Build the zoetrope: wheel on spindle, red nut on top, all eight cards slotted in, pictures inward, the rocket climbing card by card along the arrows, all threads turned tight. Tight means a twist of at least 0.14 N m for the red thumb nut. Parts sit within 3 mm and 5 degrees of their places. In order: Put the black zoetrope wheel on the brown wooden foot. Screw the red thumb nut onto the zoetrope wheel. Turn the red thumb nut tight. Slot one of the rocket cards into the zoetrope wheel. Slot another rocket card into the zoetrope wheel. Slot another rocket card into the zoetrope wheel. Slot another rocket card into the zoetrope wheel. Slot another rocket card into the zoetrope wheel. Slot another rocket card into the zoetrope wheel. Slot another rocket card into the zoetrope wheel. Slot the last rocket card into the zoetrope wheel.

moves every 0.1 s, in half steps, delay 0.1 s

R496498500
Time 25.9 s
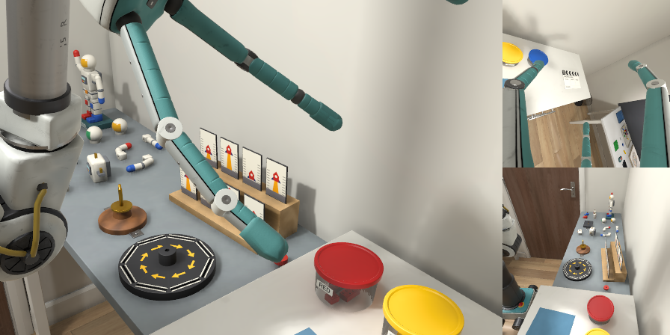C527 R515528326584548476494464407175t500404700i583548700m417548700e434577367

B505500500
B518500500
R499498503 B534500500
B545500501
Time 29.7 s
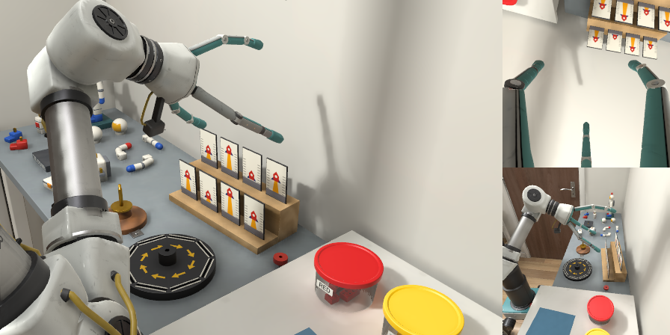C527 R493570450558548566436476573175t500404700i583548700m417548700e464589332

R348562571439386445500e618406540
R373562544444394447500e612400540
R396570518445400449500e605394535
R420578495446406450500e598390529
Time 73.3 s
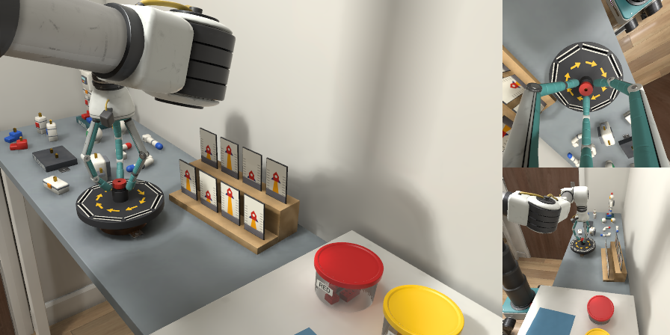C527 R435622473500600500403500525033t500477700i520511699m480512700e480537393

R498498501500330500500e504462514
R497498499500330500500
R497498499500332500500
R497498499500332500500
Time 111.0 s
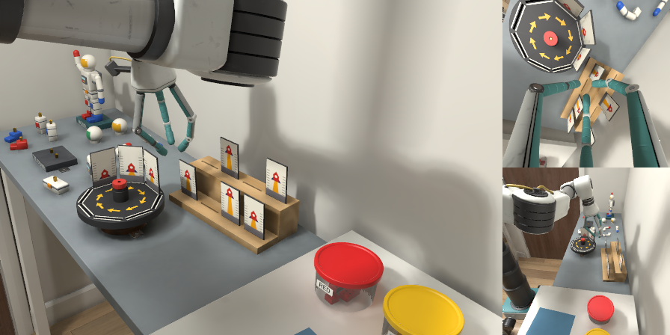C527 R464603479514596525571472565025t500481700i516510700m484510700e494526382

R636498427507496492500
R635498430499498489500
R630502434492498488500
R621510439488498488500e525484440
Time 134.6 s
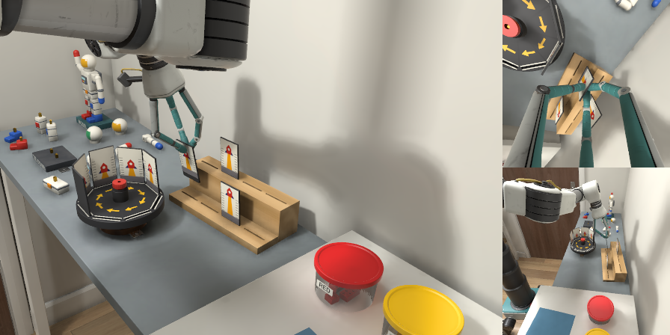C527 R467610494523595523566468568000t500493698i505503699m496503700e485526393

hold
R496474500
R496448500
R497408499e513450500
R496382495501504502500e517436499
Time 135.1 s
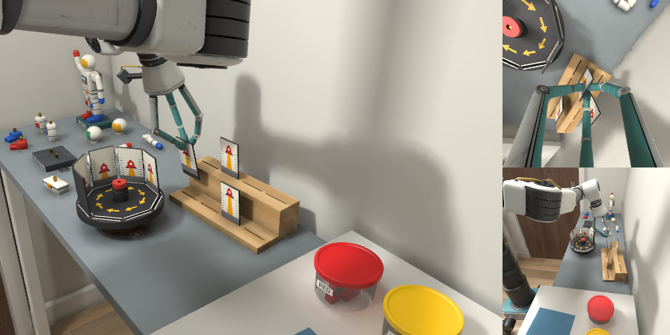C527 R467607494523595523566468568000t500493698i505503699m496503700e485524393

R490374483502518508500e522438490
R479384465505538515500e525456482
R469418439507564525500e531484468
R458454420506588531500e530506464
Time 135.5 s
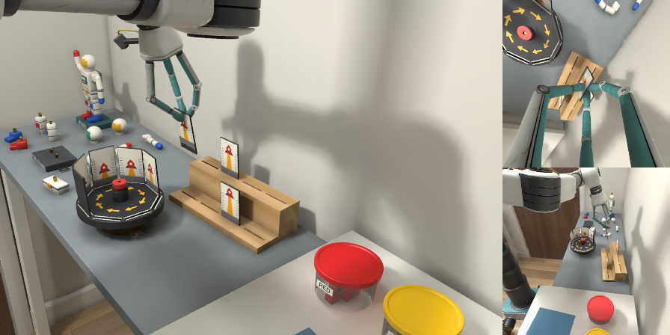C527 R466590492521595523572469562000t500493698i505503699m496503700e488516392

R454478411498602528500e515516480
R450494413486606522500e496514502
R455506428478594515500
R463520445476576509500
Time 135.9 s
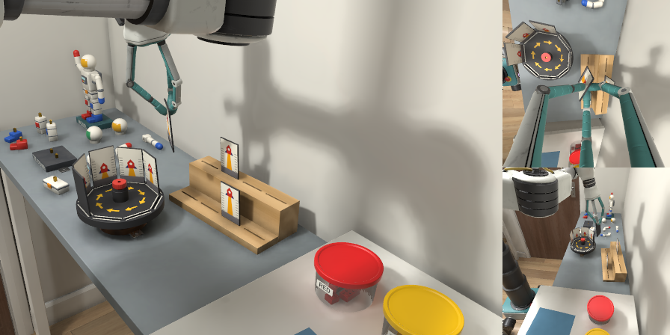C527 R459584479516598515596481521000t500493698i505503699m496503700e492516388

R476536463480550505500
R485550478486528504500
R493562490
R496566495
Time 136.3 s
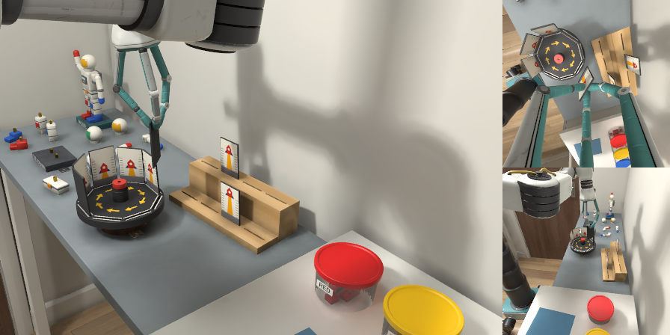C527 R455589471514599499598486490000t500493698i505503699m496503700e488520391

R496568500
R496568500
R496566500
R497560499502500499500
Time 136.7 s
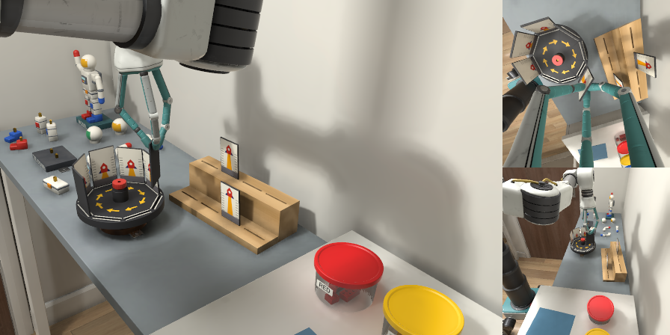C527 R455599470513599497598487488000t500493698i505503699m496503700e487525391

R497542499e496518497
hold
hold
hold
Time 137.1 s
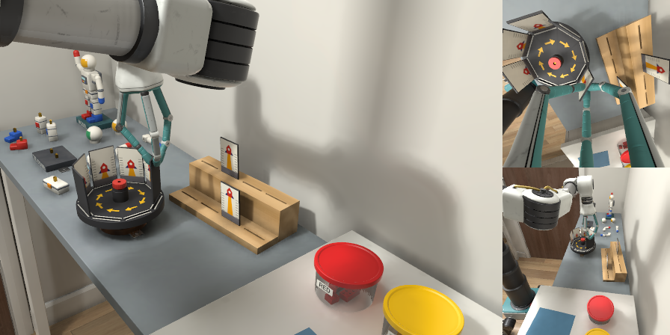C527 R455607470513599498598487488000t500493698i505503699m496503700e486529390

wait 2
R497500499
R496504500
R496508500
R496512500
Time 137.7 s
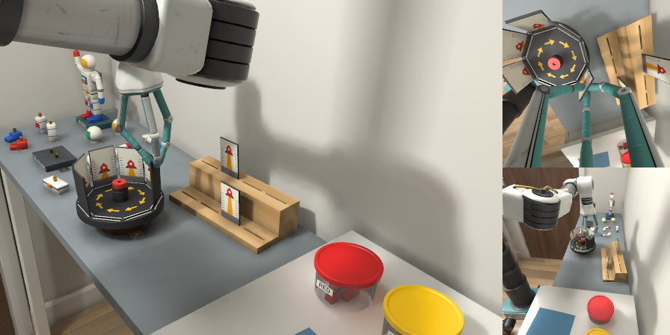C527 R455608470513599498598487488000t500493698i505503699m496503700e486529390

R496512500
R497512499
R497512499
R497512499
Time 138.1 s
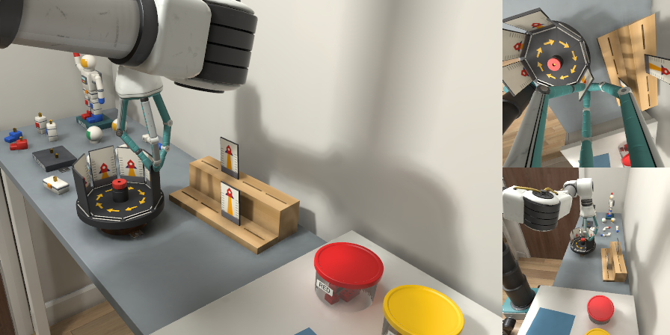C527 R454610470513599498598487488000t500493698i505503699m496503700e486530390

R497512499
R497510499
R497508499
hold
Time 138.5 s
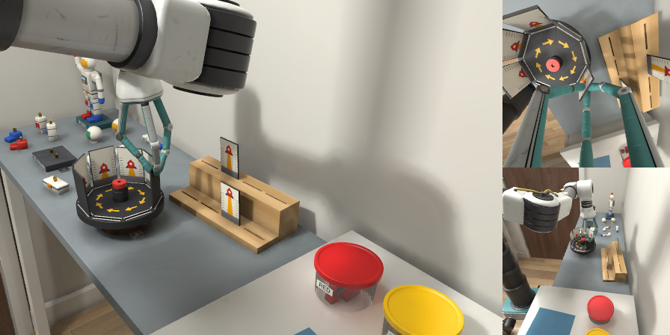C527 R454612470513599498598487488000t500493698i505503699m496503700e486532390

hold
hold
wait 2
R497502499
hold
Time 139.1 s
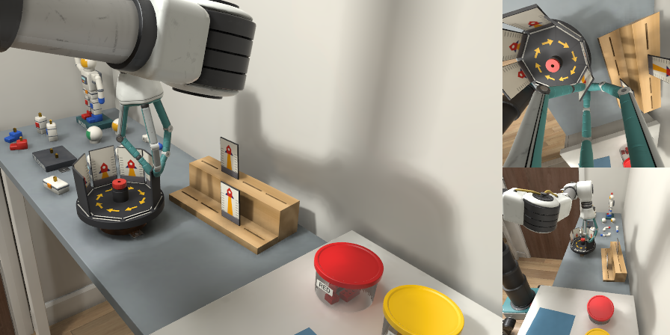C527 R454613470513599498598487488000t500493698i505503699m497503700e486532390

hold
hold
hold
hold
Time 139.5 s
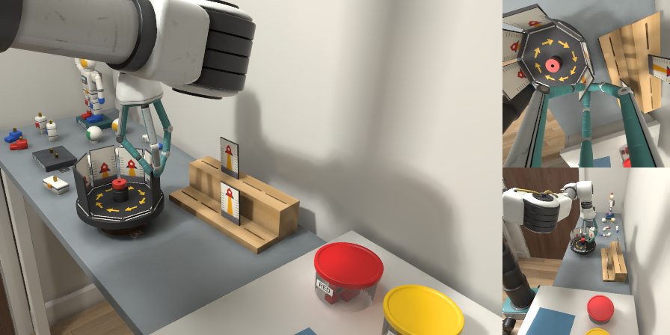C527 R454613470513599498598487488000t500493698i504503699m497503700e486532390

hold
hold
hold
R498500510500486500500
R499498521500470500500
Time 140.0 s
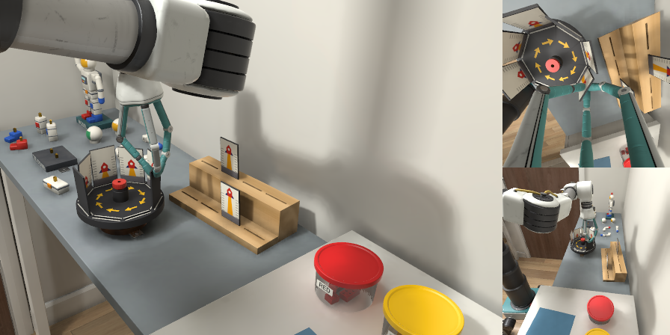C527 R454613470513599498598487488000t500493698i504503699m497503700e486532390

R497498532500452500500
R496498539500440500500e491482518
R491500542500432500500e488480521
R485498544500426500500
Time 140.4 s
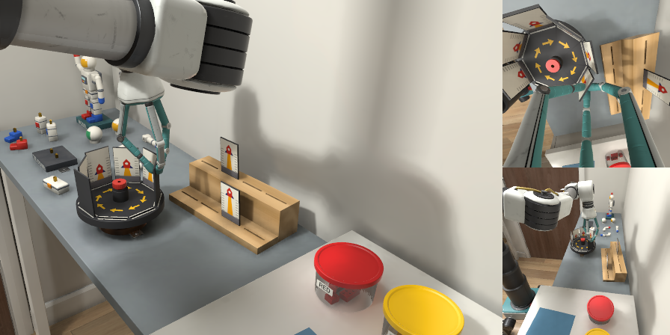C527 R454613474513599500599487507000t500493698i504503699m496503700e484531391

R481498544500426500500
R480500542500428500500
R478500537500434500500t500509497i488492494m513491493
R478500533502442499500t500497499i502500498m498500497
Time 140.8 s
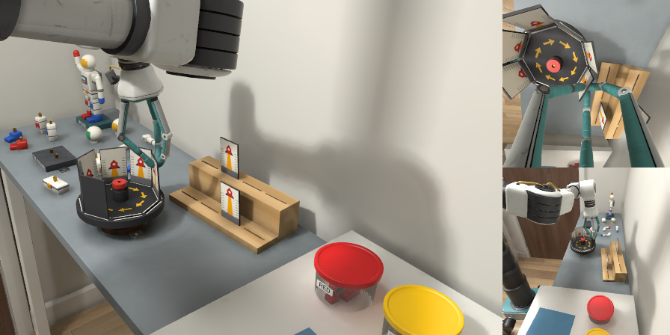C527 R452613481512599505589487544000t500493698i504503699m496503700e482528395

R483498521502460499500t500489501i511506500m488506500
R490494511t500488501i512506501m488506501
R495474504m490505502
R505454502504496498500t500497501e514472496
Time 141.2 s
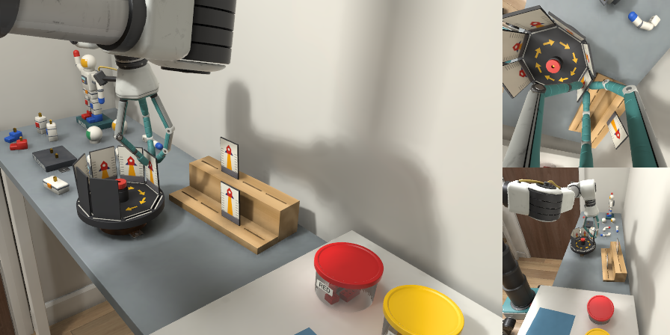C527 R450613485511599508575487565018t500483699i513508699m487508699e480527397

R542444505516496497500e543468469
R584446509529494495500t500501500
R625454516532492492500
R647460521528492489500
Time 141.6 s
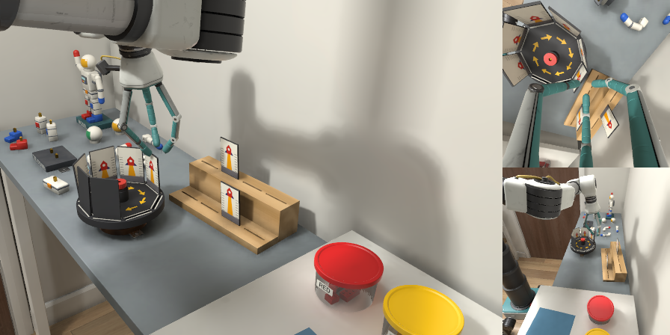C527 R455606487512598515573481566026t500480700i517509699m484509700e485523393

R650466527515492484500
R644472530502494481500e513476490
R617482527496496482500e499474507
R584494520493498486500
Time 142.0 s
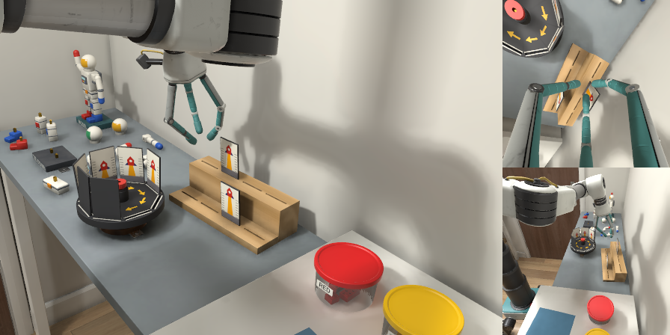C527 R478601491517595526569470566025t500480700i517509699m484509700e493521385

R549502510
hold
hold
hold
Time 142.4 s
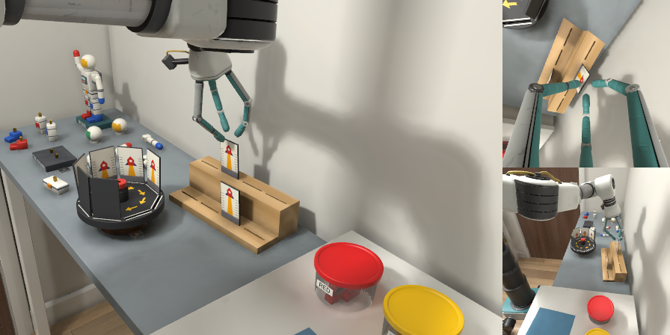C527 R489600493522595523566468568025t500480700i517509699m484509700e492519387

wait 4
R496496502
hold
hold
hold
